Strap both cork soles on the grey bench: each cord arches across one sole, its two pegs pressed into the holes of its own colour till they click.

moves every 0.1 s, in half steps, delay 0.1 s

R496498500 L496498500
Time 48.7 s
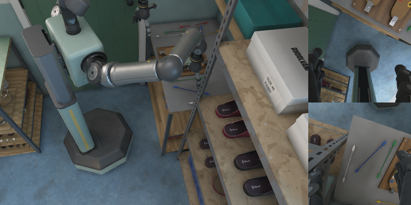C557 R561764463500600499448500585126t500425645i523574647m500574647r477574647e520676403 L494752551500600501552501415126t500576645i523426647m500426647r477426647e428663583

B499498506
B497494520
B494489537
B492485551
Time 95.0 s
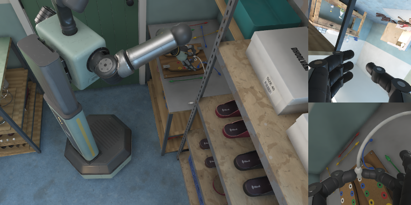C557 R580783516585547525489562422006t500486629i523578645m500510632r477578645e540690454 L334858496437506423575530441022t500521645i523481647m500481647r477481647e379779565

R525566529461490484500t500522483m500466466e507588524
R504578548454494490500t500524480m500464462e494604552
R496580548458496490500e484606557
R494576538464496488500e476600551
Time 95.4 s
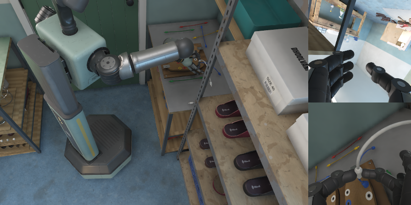C557 R586795521588542521501543410006t500486629i523578645m500510632r477578645e541705459 L334858496437506423575530441022t500521645i523481647m500481647r477481647e379779564

R497558522475496487500e476574541
R498544508480496489500e481550531
R498526504488496493500t500523481i500499500m500465464r500499501e489526518
R498512502494498498500t500520485i500497501m500468470r500496502e496512508
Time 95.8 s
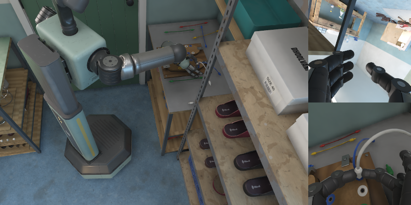C557 R585810527591538514506521402006t500486630i523578645m500510632r477578645e536723469 L334858496437506423575530441022t500521645i523481647m500481647r477481647e379779565

R498504498t500517487i500495502m500472475r500493503
Rt500514491i500494502m500476481r500494502
R500498498t500512492i500497501m500479484r500498501
Ri500501499r500502499
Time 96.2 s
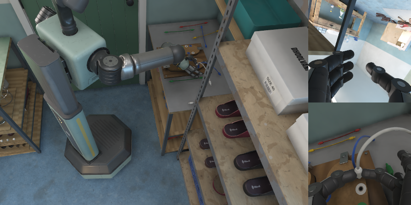C557 R585811527591538514507519402006t500486630i523573647m500510632r477572647e536724469 L334858496437506423575530441022t500521645i523481647m500481647r477481647e379779565

hold
Ri500504498r500504498
hold
R494500500496500498500
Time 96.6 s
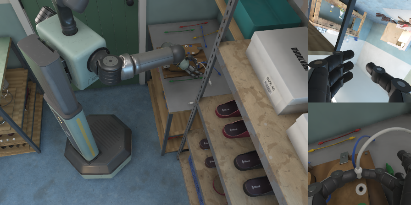C557 R585811527591538514507519402006t500486630i523575646m500510632r477575646e536724469 L334858496437506423575530441022t500521645i523481647m500481647r477481647e379779565

R490502500490500498500t500511493i500502500m500480485
R488504501486500497500m500481486r500501500
R488504501486500497500t500510494i500501500e492520510
R488504501486500497500e492524506
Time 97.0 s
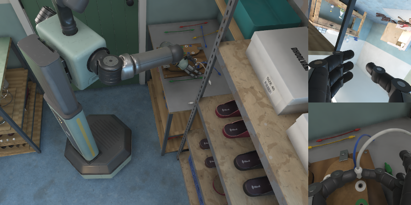C557 R583812528592537511508510401006t500486630i523578645m500510632r477577645e534727471 L334858496437506423575530441022t500521645i523481647m500481647r477481647e379779565

R490504500488500495500e492522508
R490504500488500495500e487520513
R492504502490500498500
R494506500
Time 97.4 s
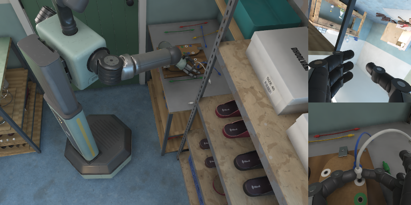C557 R581814528593536508508501400006t500486630i523577645m500510632r477578645e531731473 L334858496437506423575530441022t500521645i523481647m500481647r477481647e379779565

R498508498
R500508498
R500508498
R498508498
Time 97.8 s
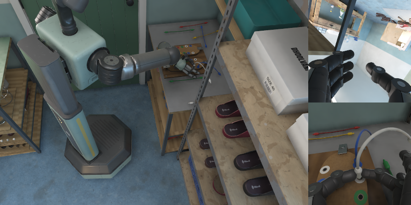C557 R581815528593536508508501400006t500486630i523577645m500510632r477577645e531732474 L334858496437506423575530441022t500521645i523481647m500481647r477481647e379779565

R498510498t500512492m500479484
R498512498t500514491m500476481
R498510498t500516489m500474478
Rt500518487m500471474
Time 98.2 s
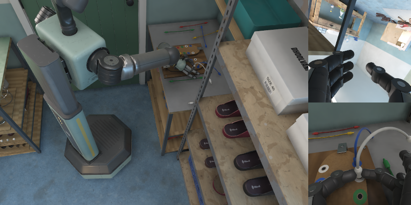C557 R581816528593536508508501400006t500486630i523577645m500510631r477577645e530733474 L334858496437506423575530441022t500521645i523481647m500481647r477481647e379779565

Rt500520485m500469471
Rt500521485m500468470
hold
hold
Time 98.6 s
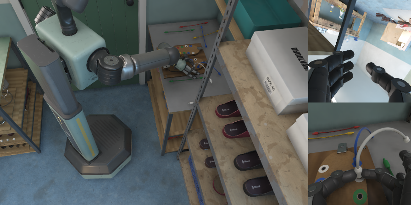C557 R581816528593536508508501400006t500486630i523577645m500510631r477577645e530733474 L334858496437506423575530441022t500521645i523481647m500481647r477481647e379779565

hold
hold
R498502498t500523481m500465464
R498498498t500519486m500470474
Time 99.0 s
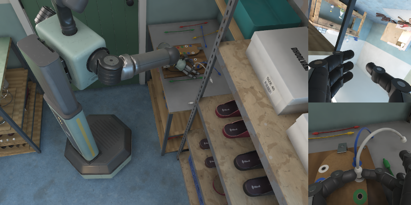C557 R581816528593536508508501400006t500486630i523577645m500510631r477577645e531733474 L334858496437506423575530441022t500521645i523481647m500481647r477481647e379779565

Rt500507496m500488493
Rt500499500m500499500
Rm500501500
R498498500t500499500
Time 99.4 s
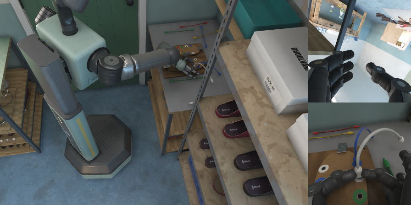C557 R581816528593536508508501400008t500485630i523577645m500510632r477577645e531733474 L334858496437506423575530441022t500521645i523481647m500481647r477481647e379779565

Rt500498500m500501500
R498498498t500496500m500503500
Rt500494500i500508496m500507499r500508496
Rt500497499i500516491r500514492
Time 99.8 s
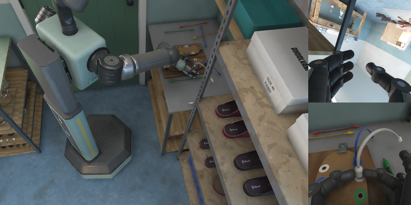C557 R581816528593536508508501400014t500482630i523578645m500514632r477578645e531733474 L334858496437506423575530441022t500521645i523481647m500481647r477481647e379779565

Rt500499499i500519488m500504499r500514492
Ri500515490m500500499r500513491
Rt500501500i500511492r500512492
R500496498i500507495r500510493
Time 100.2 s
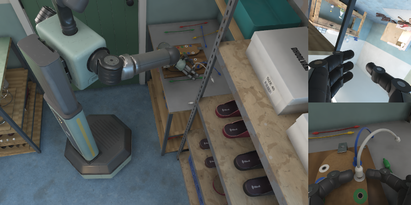C557 R581816528593536508508501400018t500481629i523598633m500517631r477595635e531733474 L334858496437506423575530441022t500521645i523481647m500481647r477481647e379779565

R506490498i500505496r500507494
R512484497r500503497
R510488496
hold
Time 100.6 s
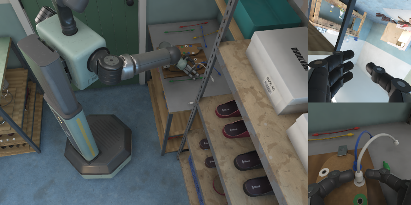C557 R583814528593536508508501400017t500482629i523602630m500517630r477599632e532731473 L334858496437506423575530441022t500521645i523481647m500481647r477481647e379779565

Rr500502498
Rt500502500m500498500r500504496
Rt500505500m500495500r500504496
hold
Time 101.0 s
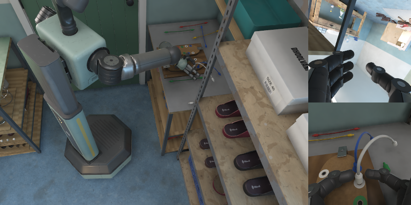C557 R583814528593536508508501400014t500483629i523601630m500515630r477598633e532731473 L334858496437506423575530441022t500521645i523481647m500481647r477481647e379779565

Rt500504500m500495500
Rt500499500m500495500
Rt500503497i500501499m500493496r500504497
Rt500513491i500498502m500479485r500501499
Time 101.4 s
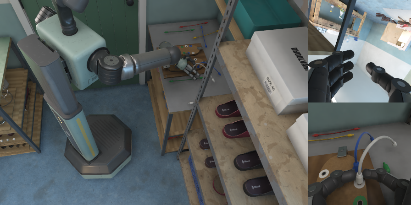C557 R583814528593536508508501400009t500485629i523601630m500511631r477598633e532731473 L334858496437506423575530441022t500521645i523481647m500481647r477481647e379779565

Rt500522483i500495504m500469472r500498501
Rt500523482i500493506m500468470r500494505
Rt500523483i500493506m500467470r500494505
Ri500494505m500468471r500494505
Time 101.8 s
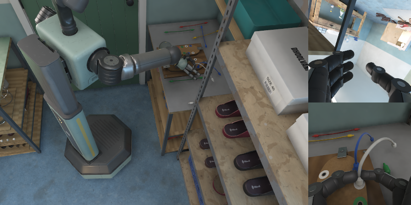C557 R583814528593536508508501400001t500489626i523595635m500508628r477596635e532730473 L334858496437506423575530441022t500521645i523481647m500481647r477481647e379779565

Ri500494504r500494505
Rt500522484
hold
Ri500496502m500467470r500498501
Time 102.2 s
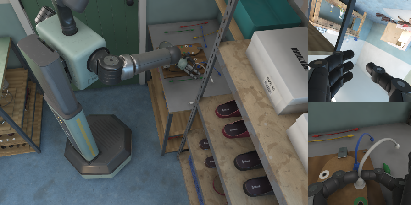C557 R583813528593536508508501400001t500490627i523589640m500508629r477589640e532730473 L334858496437506423575530441022t500521645i523481647m500481647r477481647e379779565

Ri500495503r500497502
R498506498
R498510500i500495503r500497502
R498516500r500499501
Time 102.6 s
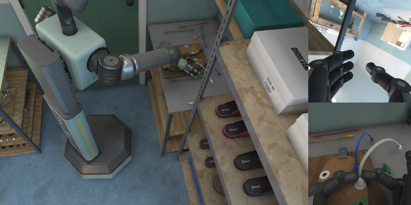C557 R584814528593536508508501400001t500490627i523585642m500509629r477587641e532731473 L334858496437506423575530441022t500521645i523481647m500481647r477481647e379779565

R496524498
R496528498
R498528498r500502499
R496528498
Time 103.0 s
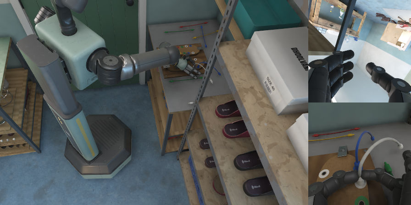C557 R584815529593535508508502400001t500490626i523582644m500509628r477587641e531732474 L334858496437507423575530441022t500521645i523481647m500481647r477481647e379779565

hold
hold
hold
R496514496t500519486i500501499m500468474r500502498
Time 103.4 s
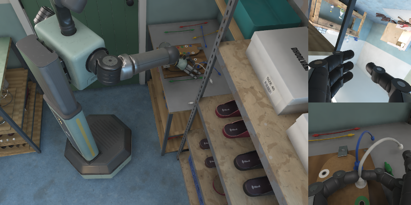C557 R584815529593535508508501400001t500490626i523582644m500509628r477588641e531732474 L334859496437507423575530441022t500521645i523481647m500481647r477481647e379779565

R496502496t500509494i500509494m500481488r500504497
R496500496t500497501i500513492m500500499r500512491
R494498496500500500500t500497502i500518487m500503502
R482482495500500506500t500494503m500507502
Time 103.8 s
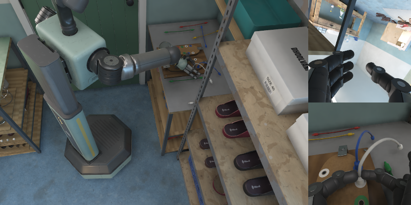C557 R583815529593537508508501400005t500487627i523594636m500510629r477594637e531731473 L334858496437506423575530441022t500521645i523481647m500481647r477481647e379779565

R468460493499500516500t500490503i500509493m500510502r500505496
R464436490502502538500t500492501m500508501r500504497
R469420487504504558500t500495500m500504500r500504496e545404434
R479416487505506566500t500499499e539388432
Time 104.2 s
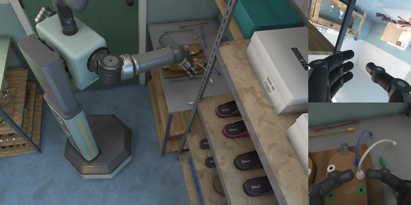C557 R576803527580560507506504400021t500480629i523603629m500519631r477599632e539718464 L334858496437506423575530441022t500521645i523481647m500481647r477481647e378779565

R486422489505506570500r500504496e525388437
R492432494503504564500r500502498e512406448
R494446494502502552500
R498460496502502538500e501466484
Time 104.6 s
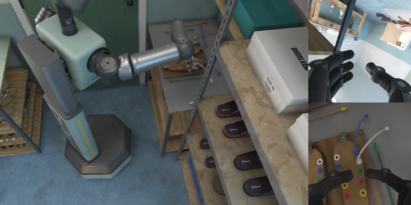C557 R574790525546588506500507400021t500480628i523603629m500519631r477598633e542699452 L334858496437506423575530441022t500521645i523481647m500481647r477481647e379779565

R500472498501502524500r500505496e496470498
R500482500499502512500
R500492500500500504500
hold
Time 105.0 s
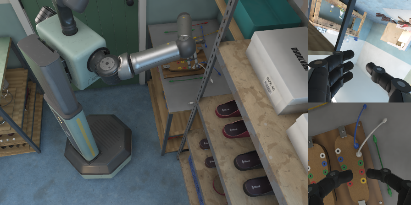C557 R574786525536593506498507400021t500480629i523603629m500519631r477601631e542695451 L334858496437506423575530441022t500521645i523481647m500481647r477481647e379779565

Rr500502498
hold
hold
Rt500500501r500502498
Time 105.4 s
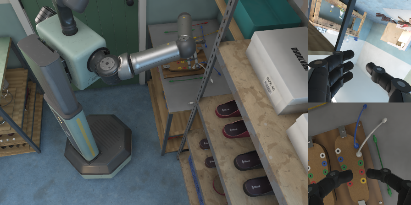C557 R574786525536593506498507400021t500480629i523603629m500519631r477601631e542695451 L334858496437506423575530441022t500521645i523481647m500481647r477481647e379779565

Rt500493508m500507507r500503497
Rt500477517m500525516
Rt500455517m500539517
Rt500453510m500544509
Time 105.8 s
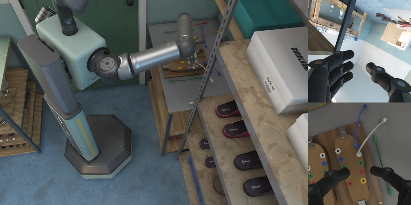C557 R574786525536593506498507400045t500469640i523603629m500532642r477601631e542695451 L334858496437506423575530441022t500521645i523481647m500481647r477481647e379779565

Rt500464502m500535501
R498498498t500479497
hold
hold
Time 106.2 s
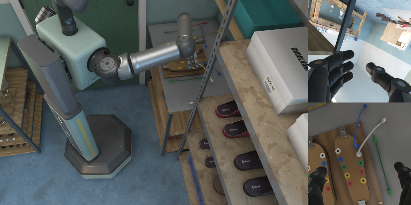C557 R574786525536593506498507400126t500427646i523603629m500573647r477601631e542695451 L334858496437506423575530441022t500521645i523481647m500481647r477481647e379779565

R498498498
R498500494 B501501500
R501500488 B502501501
R501498484500502500500 B503502502
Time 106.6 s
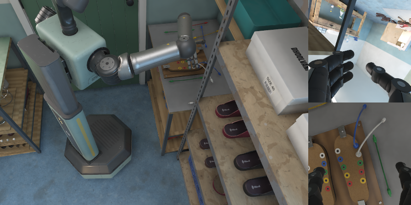C557 R574787524536593506498507400126t500425645i523603629m500574647r477601631e542695451 L334858496437506423575530441022t500521645i523481647m500481647r477481647e379779565

R501498482 B504504504
R501498476500502500500 B505505504
R499498472 B507506505
R499498468500502500500 B508506505
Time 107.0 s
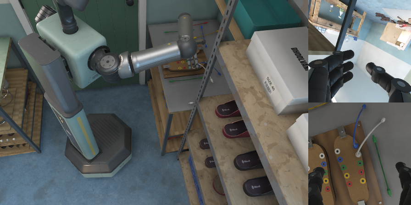C557 R574786525536593506498508400126t500424645i523603629m500574647r477601631e544695451 L334858498438506422576530442022t500521645i523481647m500481647r477481647e377779568

R504500462 B509507506
R504500458500502500500 B509508507
R504498454500504500500 B510508508
R502496454500504500500 B510509508
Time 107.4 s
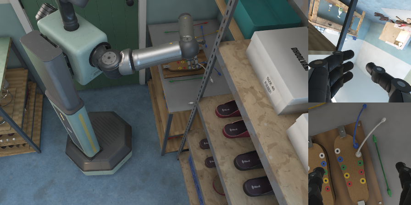C557 R574787525536593506498508400126t500424645i523603629m500574647r477601631e546695451 L334858502440506421577530444022t500521645i523481647m500481647r477481647e376779572

R502498450500504500500 B511510508
R504500448 B512510508
R504498446500504500500 B513510509
R504500444500504500500 B513510509
